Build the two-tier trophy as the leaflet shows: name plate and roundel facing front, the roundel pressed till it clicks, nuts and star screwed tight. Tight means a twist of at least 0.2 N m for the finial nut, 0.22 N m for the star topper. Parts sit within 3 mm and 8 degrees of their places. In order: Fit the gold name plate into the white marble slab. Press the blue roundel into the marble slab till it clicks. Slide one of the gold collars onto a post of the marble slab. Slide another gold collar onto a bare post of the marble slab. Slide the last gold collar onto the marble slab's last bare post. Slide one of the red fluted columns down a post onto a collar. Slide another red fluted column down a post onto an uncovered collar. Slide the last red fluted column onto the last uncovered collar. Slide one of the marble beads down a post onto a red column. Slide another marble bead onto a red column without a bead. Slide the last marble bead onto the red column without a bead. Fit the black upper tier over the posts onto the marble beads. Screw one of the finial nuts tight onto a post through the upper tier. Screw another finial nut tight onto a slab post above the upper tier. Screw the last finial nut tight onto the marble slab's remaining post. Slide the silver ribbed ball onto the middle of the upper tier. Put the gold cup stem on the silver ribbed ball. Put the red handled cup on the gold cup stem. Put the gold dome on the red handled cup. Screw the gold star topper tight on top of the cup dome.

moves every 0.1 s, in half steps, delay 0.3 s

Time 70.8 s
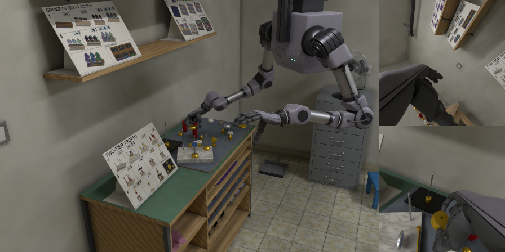C522 R490702739486594469409500541023t515521609i523573609m505545563r488543556l472540551e598634750 L545633558429565474568574500096t515512623i526395624m505394625r484394622l460398603e671636595

R455468447500462500500
R460472452500464500500
R467484464500472500500
R478498479500482500500t503510497i499490497
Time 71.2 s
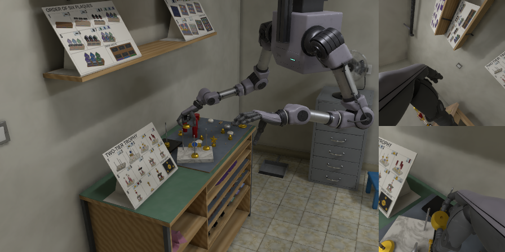C522 R483697730493594467402500518023t515521609i523573609m505545563r488543556l472540551e591635749 L545633558429565474568574500096t515512623i526395624m505394625r484394622l460398603e670636595

R492506490500490500500
hold
hold
R500500500
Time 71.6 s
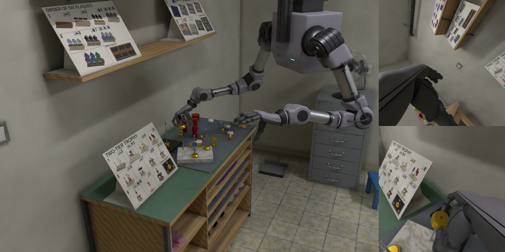C522 R477694723499594466400499501023t515521609i523573609m505545563r488543556l472540551e583635746 L545633558429565474568574500096t515512623i526395624m505394625r484394622l460398603e670636595

R500502500
R500510500502502502500
R500518500
R502520500
R500516500
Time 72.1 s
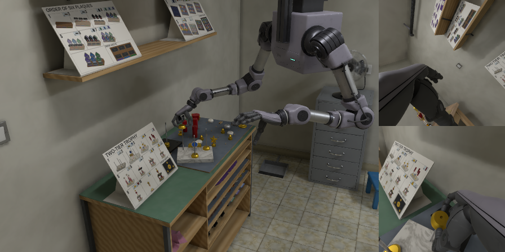C522 R477695723499594467400499500023t516521609i523573610m505545563r488543556l472540551e582635745 L545633558429565474568574500096t515512623i526395624m505394625r484394622l460398603e671636595

R500510500502500500500
hold
hold
hold
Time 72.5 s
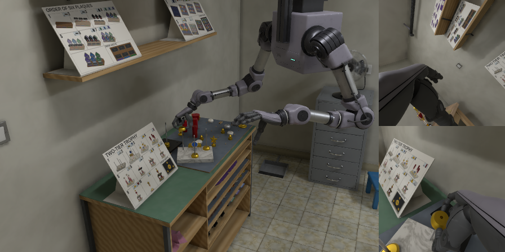C522 R477698723498594467400498501023t516521609i523573610m505545563r488543556l472540551e582636744 L545633558429565474568573500096t515512623i526395624m505394625r484394622l460398603e671636595

R500518500
R500538500
R500562500
R500578500
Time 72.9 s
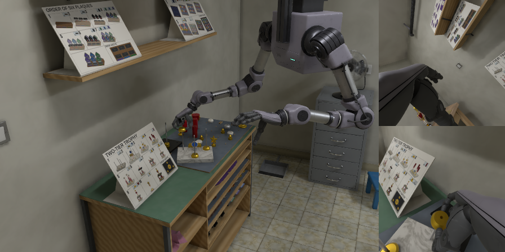C522 R477699723498595468400498501023t516521609i523573610m505545563r488543556l472540551e582636743 L545633558429565474568574500096t515512623i526395624m505394625r484394622l460398603e671636595

R500588500
R500590500
R500580500
R500566500
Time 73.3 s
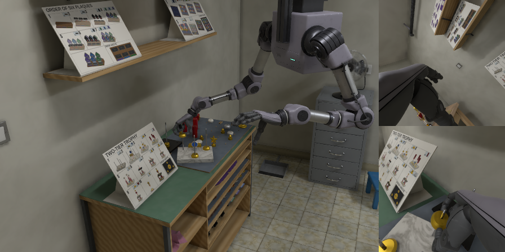C522 R477712723498595468400498500023t516521609i523573610m505545563r488543556l472540551e577638736 L545633558429565474568573500096t515512623i526395624m505394625r484394622l460398603e670636595

R500548502
R500530502
R500516500
R500506500
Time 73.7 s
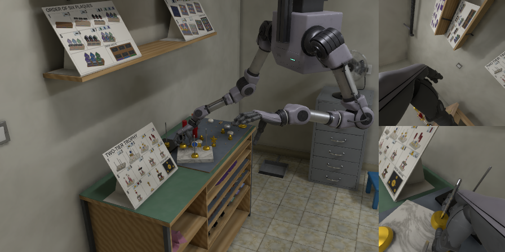C522 R477728723498595467400498500023t516521608i523573610m505545563r488543556l472540551e567637729 L545633558429565474568574500096t515512623i526395624m505394625r484394622l460398603e670636595

hold
hold
Rt500505499i500495499
Rt499500500i500499500
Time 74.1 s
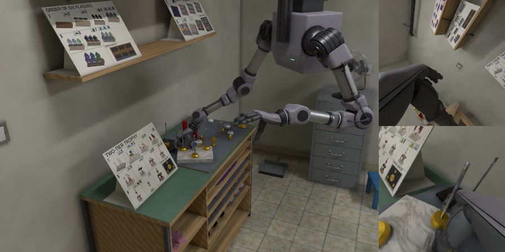C522 R477731723498595468400498501023t516521608i523573610m505545563r488543556l472540551e565636728 L545633558429565474568574500096t515512623i526395624m505394625r484394622l460398603e670636595

Rt500499500i500501500
Rt500499500
Rt500499500i500501500
Rt500499500i500501500
Rt500497500i500502500
Ri500502500
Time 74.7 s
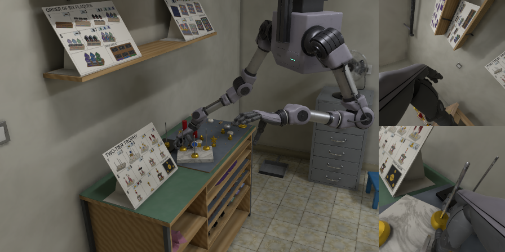C522 R477731723498595468400498501026t516519608i523575610m505545563r488543556l472540551e565636728 L545633558429565474568574500096t515512623i526395624m505394625r484394622l460398603e671636595

hold
Rt500498500
R500490500t500501501i500499500m500499512r500497510l501498508
R500470500t500505500i500497499m500499511
R500442500t500509499i499493498m500500506r500499506l500499504
R500418500t500512498i499490497m500500497r500501498l500501498
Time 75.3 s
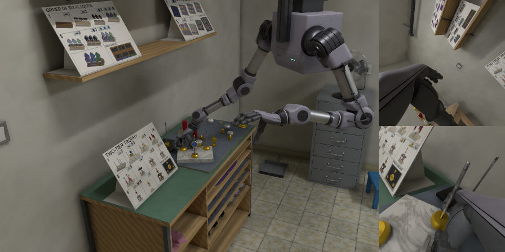C522 R477730723498595468400498501029t516516608i524577610m505544565r488542558l473539553e566637728 L545633558429565474568574500096t515512623i526395624m505394625r484394622l460398603e671636595

R500400500t500499500i500500501m500500502r500500501l500500501
R500390500
R503396513m500500504
R510408537
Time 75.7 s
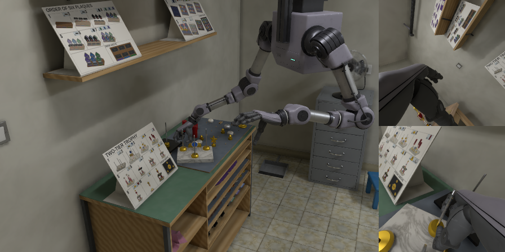C522 R477718723498595468400498501015t516526607i523569608m505544570r489541563l473538556e574638733 L545633558429565474568573500096t515512623i526395624m505394625r484394622l460398603e671636595

R520438566500502498500
R526480590503506497500
R531514599503506497500
R532526604502506498500
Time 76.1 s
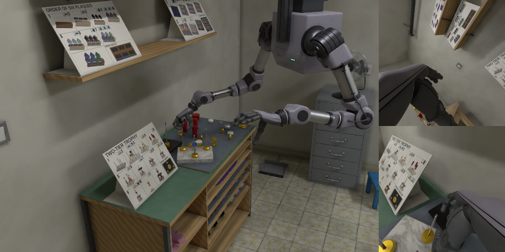C522 R478698728498595469400498501024t516520608i523573610m505543574r489540566l473538559e583635745 L545633558429565474568574500096t515512623i526395624m505394625r484394622l460398603e671636595

R531528608504506499500
R531530606504506499500
R533530606503506497500
R532528604503506497500
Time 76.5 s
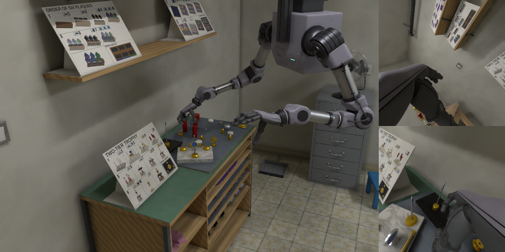C522 R484700748498596471400500505024t516520608i523574610m505543574r489540566l473538559e586627760 L545633558429565474568573500096t515512623i526395624m505394625r484394622l460398603e671636595

R530528601505506497500
R528528595504506499500
R522528575504506499500
R514530546
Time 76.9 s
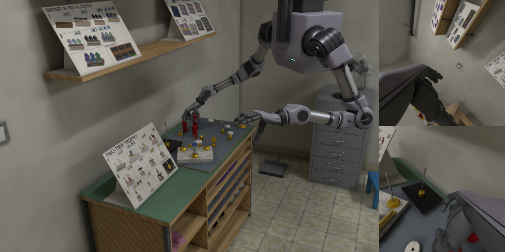C522 R491706770499596473400501510024t516520608i523574610m505543574r489540566l473538559e586620768 L545633558429565474568574500096t515512623i526395624m505394625r484394622l460398603e671636595

R506524518
R502514502
hold
hold
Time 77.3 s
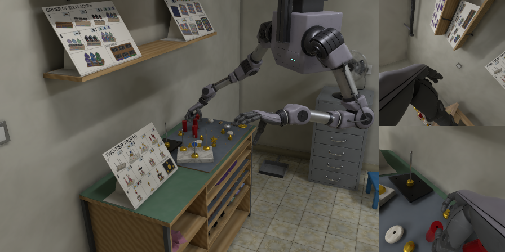C522 R495712784498597475401502513024t516520608i523574610m505543574r489540566l473538559e581619768 L545633558429565474568573500096t515512623i526395624m505394625r484394622l460398603e671636595

hold
R502514500
R504526501
R502534500
R502536502
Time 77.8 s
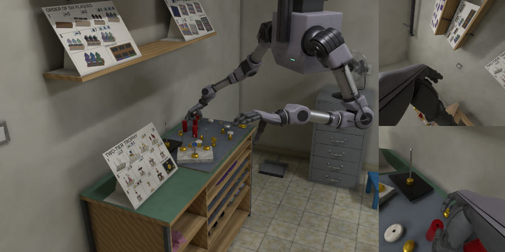C522 R495713784499597475401502513024t516520608i523574610m505543574r489540566l473538559e580620767 L545633558429565474568574500096t515512623i526395624m505394625r484394622l460398603e671636595

R500530502
R500520500
R500510500
hold
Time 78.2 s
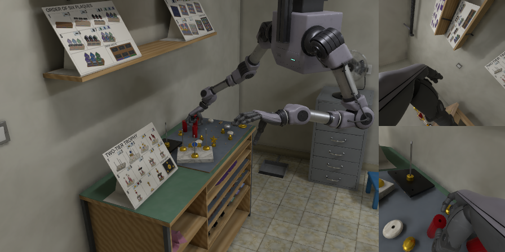C522 R495719784498597475401502513024t516520608i523574610m505543574r489540566l473538559e575622763 L545633558429565474568573500096t515512623i526395624m505394625r484394622l460398603e671636595

hold
Rt500502501i500498500
Rt500505501i500495500
Rt500505500
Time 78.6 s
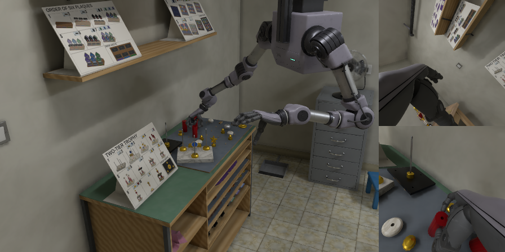C522 R495722784498597475401502513024t516520608i523574610m505543574r489540566l473538559e572622760 L545633558429565474568574500096t515512623i526395624m505394625r484394622l460398603e671636595

Ri500495500
Ri500495500
Rt500499500i500497499
Rt500504498i499494497m500500497r500500498l500500498
Rt501510497i499491495r500500497
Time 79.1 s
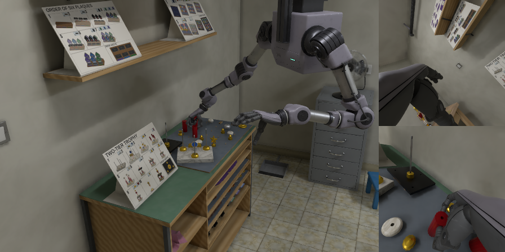C522 R495722784499597475401502513017t516524609i523569610m505543574r489540566l473538559e572622760 L545633558429565474568573500096t515512623i526395624m505394625r484394622l460398603e671636595

R500498500m500500497l500500497
R500488502t501512497i499489496m500500497r500500497
R500476502m500500497r500500497l500500498
R500462500t502512496m500500497l500500498
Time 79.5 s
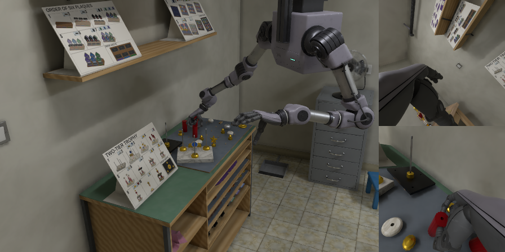C522 R495722784499597475401502513016t515524608i523566609m505543572r489540564l473538558e572622760 L545633558429565474568573500096t515512623i526395624m505394625r484394622l460398603e671636595

R500456498m500500497r500500497l500500498
R500460498m500500497l500501498
R500472498
Rm500500497r500501498l500501498
